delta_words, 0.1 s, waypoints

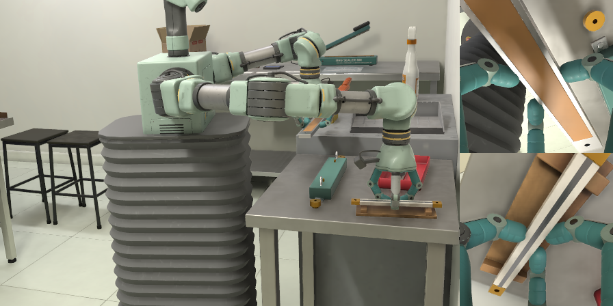R 351 468 1208, 0 100 1, 24 0 97, 19, tips 0 -19 132, 14 9 131, -14 10 131. L 226 378 1667, 0 100 1, 94 0 -34, 40, tips 0 33 134, 22 -13 132, -22 -13 132. Base. Camera 483, -1 26 97, 100 5 0

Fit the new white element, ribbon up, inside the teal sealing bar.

R left 1 up 35 away 1 tipaway 0 close 15t500507497i492494495m507495496 L up 1 tipaway 0 close 15t500489495i497509497m503509497 B500500500
